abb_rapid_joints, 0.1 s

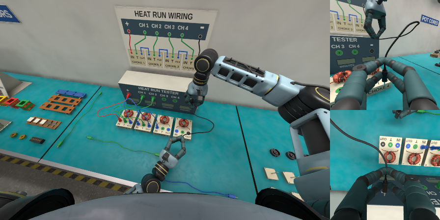R joints 84 38 -82 94 87 -95 -27, 489 -142 203, -4 2 -100, 12 99 1, 0, tips 19 -1 130, 19 8 131, -19 11 130, -19 -11 130. L joints -23 19 -52 112 54 21 32, 328 -77 127, 79 -60 7, -61 -80 3, 0, tips 18 3 130, 19 -5 131, -19 -11 131, -19 10 130. Torso joints 737. Base. Head 0 53. Camera 126 -1 629, 60 0 -80, 0 -100 0
T_ROB_R: MoveAbsJ [83.6,37.6,-82.0,94.3,87.4,-94.8,-26.7], vmax, fine, tool0;
T_ROB_R: g_MoveTo 0.0;
T_ROB_R: Set_thumb [19.1,-0.6,130.1];
T_ROB_R: Set_index [18.6,8.0,131.4];
T_ROB_R: Set_middle [-18.6,11.1,130.2];
T_ROB_R: Set_ring [-18.6,-10.6,130.0];
T_ROB_L: MoveAbsJ [-22.5,19.0,-52.4,112.1,53.5,20.8,31.5], vmax, fine, tool0;
T_ROB_L: g_MoveTo 0.0;
T_ROB_L: Set_thumb [18.2,3.0,130.1];
T_ROB_L: Set_index [18.6,-5.4,130.9];
T_ROB_L: Set_middle [-18.6,-11.3,130.5];
T_ROB_L: Set_ring [-18.6,10.3,130.5];
Set_torso [736.5];
Set_base [0.0,0.0,0.0];
Set_head [0.0,52.7];

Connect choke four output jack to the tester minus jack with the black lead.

T_ROB_R: MoveAbsJ [79.9,37.2,-84.0,94.4,84.0,-91.3,-26.5], vmax, fine, tool0;
T_ROB_R: Set_thumb [18.9,35.0,97.5];
T_ROB_R: Set_index [18.6,-40.3,76.4];
T_ROB_R: Set_middle [-18.6,-36.7,81.5];
T_ROB_R: Set_ring [-18.6,35.8,82.3];
T_ROB_L: MoveAbsJ [-13.4,11.2,-52.9,100.0,53.7,19.9,33.6], vmax, fine, tool0;
T_ROB_L: Set_thumb [18.4,-33.4,98.5];
T_ROB_L: Set_index [18.6,41.7,76.9];
T_ROB_L: Set_middle [-18.6,36.8,80.8];
T_ROB_L: Set_ring [-18.6,-37.8,80.7];
Set_head [-0.1,52.7];
